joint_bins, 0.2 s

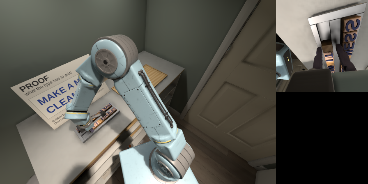R joints -27 34 31 121 -41 38 -50, 329 331 44, -1 0 -100, 87 50 -1, 34. Torso joints 460. Head -18 49. Camera 14 160 645, 63 -21 -75, -31 -95 0

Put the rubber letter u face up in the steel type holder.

131 123 133 127 131 135 122 120 128 128 128
